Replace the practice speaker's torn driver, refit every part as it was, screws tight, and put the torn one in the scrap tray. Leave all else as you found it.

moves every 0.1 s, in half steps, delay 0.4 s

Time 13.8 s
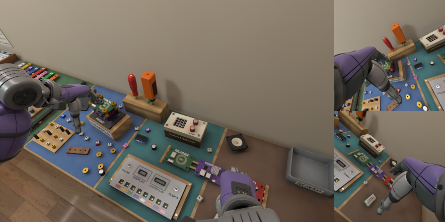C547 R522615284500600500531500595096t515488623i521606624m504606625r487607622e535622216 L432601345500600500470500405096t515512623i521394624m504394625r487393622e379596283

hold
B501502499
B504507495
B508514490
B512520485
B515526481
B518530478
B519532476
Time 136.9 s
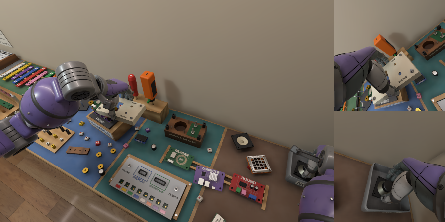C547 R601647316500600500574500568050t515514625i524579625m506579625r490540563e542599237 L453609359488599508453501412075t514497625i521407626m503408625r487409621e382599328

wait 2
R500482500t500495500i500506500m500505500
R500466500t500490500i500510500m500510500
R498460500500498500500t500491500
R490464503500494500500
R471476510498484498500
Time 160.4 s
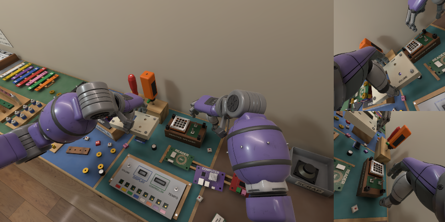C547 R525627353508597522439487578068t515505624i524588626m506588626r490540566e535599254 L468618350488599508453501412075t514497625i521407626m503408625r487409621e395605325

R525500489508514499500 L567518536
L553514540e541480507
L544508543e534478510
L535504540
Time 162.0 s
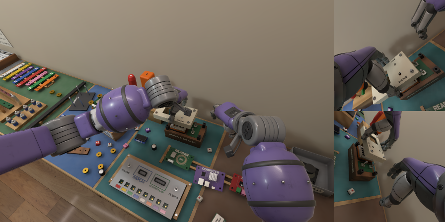C547 R537627348515594531458478588068t515505624i524588626m506588626r490540566e538603242 L500627366488599508452502412075t514497625i521407626m503408625r487409621e422598325

L515512488
L507518493
L504520498
L502518500
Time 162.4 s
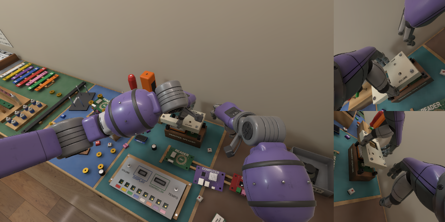C547 R537627348515594531458478588068t515505624i524588626m506588626r490540566e538603242 L507628361488599508452502412075t514497625i521407626m503408625r487409621e428598323

L500512500
hold
hold
L500502500
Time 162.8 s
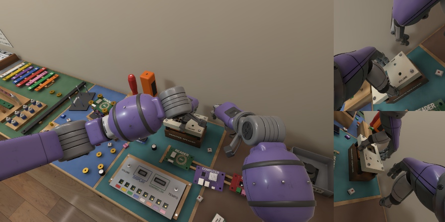C547 R537627348515594531457478588068t515505624i524588626m506588626r490540566e538603242 L508632360488599508453502412075t514497625i521407626m503408625r487409621e428599321

L500506500502498500500
L500508500
L500508500
L500508500
L500508498
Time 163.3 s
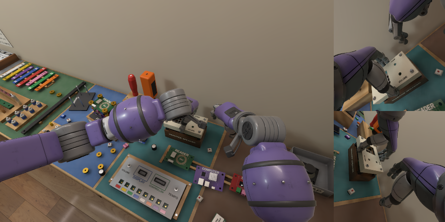C547 R537627348515594531458478588068t515505624i524588626m506588626r490540566e538603242 L508633360488599509453502412075t514497625i521407626m503408625r487409621e428600321

hold
hold
hold
L500502502
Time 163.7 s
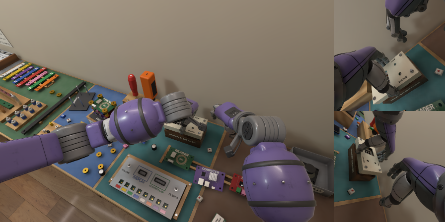C547 R537627348515594531458478588068t515505624i524588626m506588626r490540566e538603242 L508635360488599509453503412075t514497625i521407626m503408625r487409621e428601320

L500502502498500500500
L500504500
L500504500
L500508500
L500510500
L500508500
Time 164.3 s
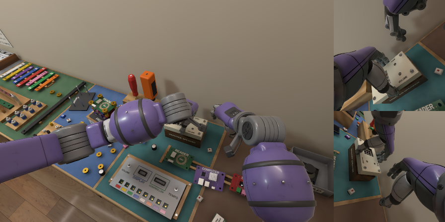C547 R537627348515594531458478588068t515505624i524588626m506588626r490540566e538603242 L508636360488599508453502412075t514497625i521407626m503408625r487409621e428601320

L500504500
L500502500
hold
L500500500
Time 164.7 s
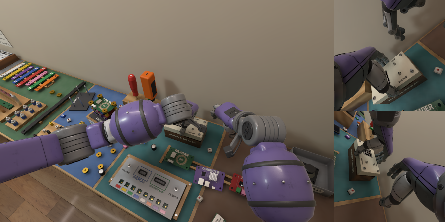C547 R537627348515594531458478588068t515505624i524588626m506588626r490540566e538603242 L508638360488599508453502412075t514497625i521407626m503408625r487409621e428601320

hold
Lt502482500i500509501m500506500r500502500
Lt501494500i500503500m500502500r500501500
Lt500501500i500499500m500499500r500499500
Lt499501500i500499500m500499500r500498500
Lt499501500i500498500m500498500r500498500
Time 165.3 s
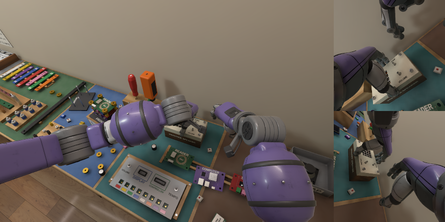C547 R537627348515594531458478588068t515505624i524588626m506588626r490540566e538603242 L508638360488599508453502412075t514497625i521407626m503408625r487409621e428601320

Lt499502500i500498500m500497500r500497500
Lt500506500i500495500m500494500r500493500
Lt500506500r500493500
hold
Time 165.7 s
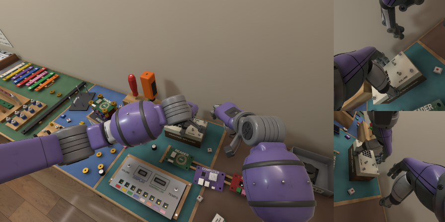C547 R537627348515594531458478588068t515505624i524588626m506588626r490540566e538603242 L508638360488599508453502412079t515499625i521405626m503406625r487407621e428601320

Lt501502500
hold
Lm501500500
hold
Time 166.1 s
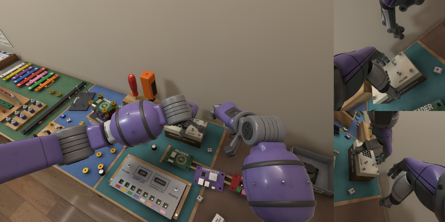C547 R537627348515594531458478588068t515505624i524588626m506588626r490540566e538603242 L508638360488599508453502412090t514505625i521400626m503400625r487400622e428601320

hold
L500482500t500505499i500494499m500494500r500494500e499490510
L498462500500502502500t500506498
L494452503502508502500
L489456505506514501500
L479464509510520503500t500501500
L473472510513528504500
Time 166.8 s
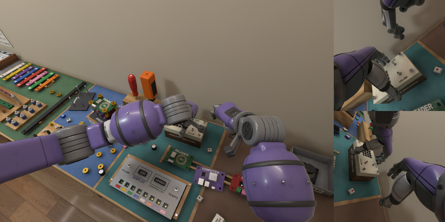C547 R537627348515594531458478588068t515505624i524588626m506588626r490540566e538603242 L508635360488599509453502412096t515509624i521397625m504397625r487396622e428600322

L471476512513532504500
L470476514513532504500
L472478514513532504500
L471478512513532504500
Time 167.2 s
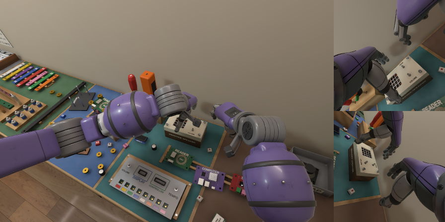C547 R537627348515594531457478588068t515505624i524588626m506588626r490540566e538603242 L504627362488598516443506418096t515513623i521394624m504394625r487394622e422599326

L469476512513532504500
L470478514513530504500
L470478514513530504500
L470478514513530504500e446476519
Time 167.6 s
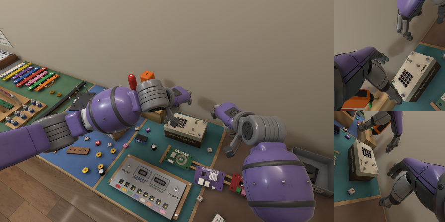C547 R537627348515594531457478588068t515505624i524588626m506588626r490540566e538603242 L498621365490595529424511436096t515513623i521394624m504394625r487394622e410597330

L470476514515532504500
L469478512515532504500
L469480512513532504500
L470478514513530504500
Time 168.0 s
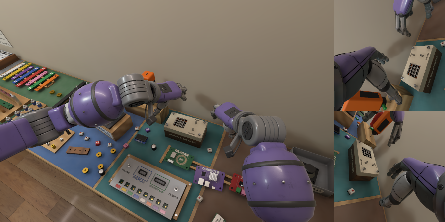C547 R537627348515594531457478588068t515505624i524588626m506588626r490540566e538603242 L491616368495592540411514457096t515513623i521394624m504394625r487394622e398594334

L470476516513530504500
L470476514513532504500
L470478514513532504500
L470480514513532504500
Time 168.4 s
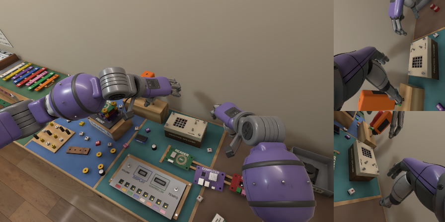C547 R537627348515594531457478588068t515505624i524588626m506588626r490540566e538603242 L485611371503586550403514482096t515513623i521394624m504394625r487394622e387589336

L470478514513532504500
L470480514513530504500
L468478516513530504500
L468478516513532504500
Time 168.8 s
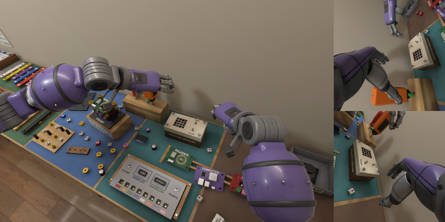C547 R537627348515594531457478588068t515505624i524588626m506588626r490540566e538603242 L479606374513581557401511507096t515513623i521394624m504394625r487394622e376582337

L470480516513530504500
L474486515513528504500
L486498516508520503500
L496512515504510501500
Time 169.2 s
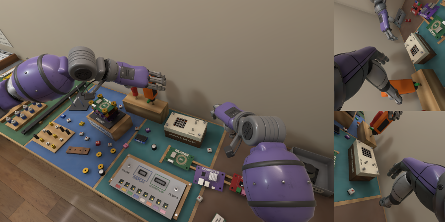C547 R537627348515594531457478588068t515505624i524588626m506588626r490540566e538603242 L472601378524576560405506531096t515513623i521394624m504394625r487394622e368575337

L501514508
hold
hold
L505512511t500497501i500507501m500503500r500503500
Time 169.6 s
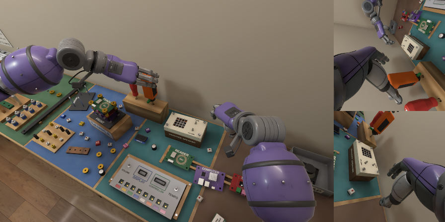C547 R537627348515594531458478588068t515505624i524588626m506588626r490540566e538603242 L468599381533572561412500547096t515513623i521394624m504394625r487394622e365573337

L513526523500502500500t500492501i500512501m500509500r500508500
L515532526t500489501i500513501m500512500r500512500
L515530524t500489500i500505500m500511500r500511500
L513528523t500495500i500503500m500505500r500505500
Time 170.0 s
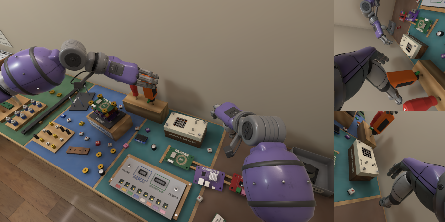C547 R537627348515594531457478588068t515505624i524588626m506588626r490540566e538603242 L468600382533572561412500548096t515513623i521394624m504394625r487394622e366574337

L510524519t500496500i500503500r500503500
L505516511i500501500m500501500
hold
hold
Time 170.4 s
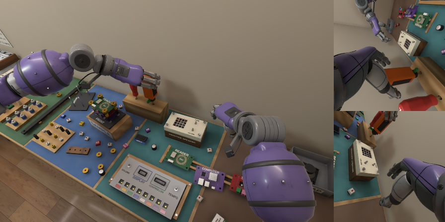C547 R537627348515594531458478588068t515505624i524588626m506588626r490540566e538603242 L472607387534572561413500549078t515500624i521407625m504407625r487407622e371577338

hold
hold
Lt501492500i500507500m500508500r500507500
Lt503476500i500518500m499515501r500517500
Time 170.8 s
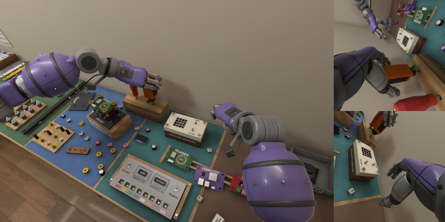C547 R537627348515594531457478588068t515505624i524588626m506588626r490540566e538603242 L472609389534572561413500549075t515498624i521409625m504408625r487408622e373578338

Lt502471502i502509503m498509504r497512502
Lt502474500i502509502m499509503r498511502
Lt501483499i501509501m500511501r499511502
Lt503476495i500513500m501514500r500512501
Lt503463488m501514499r500513500
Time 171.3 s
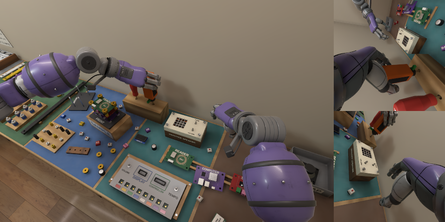C547 R537627348515594531458478588068t515505624i524588626m506588626r490540566e538603242 L472609389534572561413500549043t518479625i522421626m503420627r487421622e373578338

Lt501462489i500512500m501515498r501516498
Lt499462488i499515499m501516497r502517496
Lt497462487
Lt495461487i499515498
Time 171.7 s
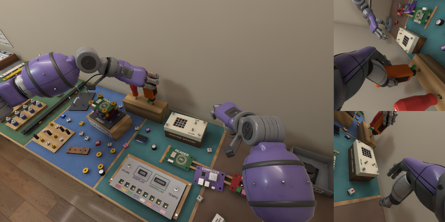C547 R537627348515594531457478588068t515505624i524588626m506588626r490540566e538603242 L472609390534572561413500549036t519474627i523423629m503424630r484425626e373578338

hold
hold
L500502502
R498496500501502506500t500496500i500505500m500504500 L500494502
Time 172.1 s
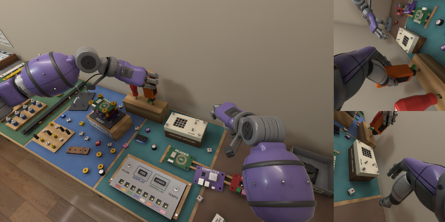C547 R537627348515594531458478588068t515505624i524588626m506588626r490540566e538603242 L472609390534572561413500549036t518475628i523424629m503425631r483427625e373578338

R494488499502504518500 L500474500
R491482495506506530500 L500454500
R489478493506506533500 L500442500e499472510
R489478493506506533500m500501500 L502440498
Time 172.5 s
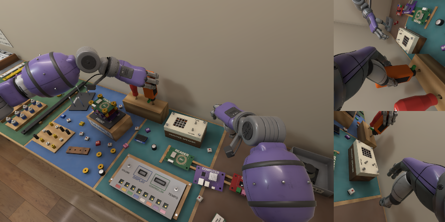C547 R537627348514594531458477588070t515504624i524589626m506589626r490540566e538603242 L472609390533572561413500549036t517476628i522424629m503425631r483427625e373578338

R487478496507506535500 L502440500
R487480496507506535500 L502446498
R487482494504506534500 L503456496
R489480493506506533500 L510468487
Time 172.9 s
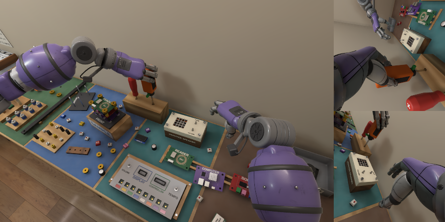C547 R534622347493594535469465588076t515501624i524593626m506592626r490540566e537604240 L472598390533572561413500549036t517476628i522424629m503425631r483427625e373573340

R487480494506506533500 L523480473500502500500
R487482494507506535500 L537488455
R487480494507506535500 L549490439500504500500
R487480494506506533500 L558492430500506500500
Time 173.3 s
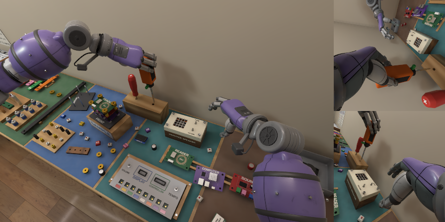C547 R531617346471587540484455588077t515501624i524593626m507593626r490540566e535607238 L473589388534572561413500549036t518475628i522424629m503425631r483427625e374570341

R487482494506506533500 L559490426e537496509
R487482496506508533500 L561490424502504500500e543496509
R485482496506508533500 L563490423502506500500e551500508
R485482494507506535500 L561490426500506498500e555502505
